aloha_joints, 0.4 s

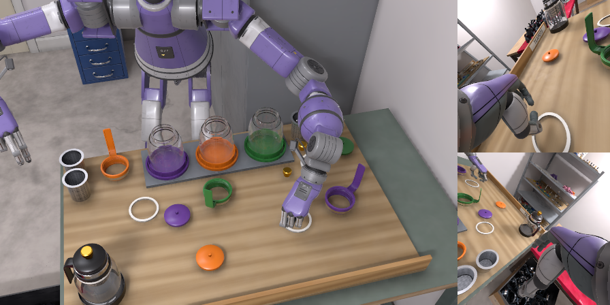R joints 101 69 -52 100 92 -75 -6, 531 -300 252, 0 1 -100, 82 57 1, 85, tips 16 -3 124, 24 97 126, 6 97 125, -10 40 66. L joints 73 53 -33 69 80 -65 -34, 596 387 58, -1 0 -100, -85 52 1, 6, tips 17 -31 105, 18 -60 106, 6 -44 72, -10 -40 64. Torso joints 399. Base. Camera 1328 247 1125, -67 -2 -74, -3 100 0
[1.275, 0.932, -0.568, 1.209, 1.392, -1.138, -0.586, 0.06, 0.017, -0.031, 0.105, 0.018, -0.060, 0.106, 0.006, -0.044, 0.072, -0.010, -0.040, 0.064, 1.770, 1.202, -0.911, 1.746, 1.599, -1.312, -0.106, 0.89, 0.016, -0.003, 0.124, 0.024, 0.097, 0.126, 0.006, 0.097, 0.125, -0.010, 0.040, 0.066, 0.399, 0.000, 0.000, 0.000]

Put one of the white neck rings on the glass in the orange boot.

[1.270, 0.918, -0.571, 1.186, 1.378, -1.115, -0.593, 0.10, 0.017, -0.029, 0.106, 0.018, -0.064, 0.108, 0.006, -0.044, 0.075, -0.010, -0.040, 0.066, 1.769, 1.202, -0.911, 1.745, 1.599, -1.312, -0.106, 0.89, 0.015, -0.003, 0.124, 0.024, 0.097, 0.126, 0.006, 0.097, 0.125, -0.010, 0.040, 0.065, 0.399, 0.000, 0.000, 0.000]
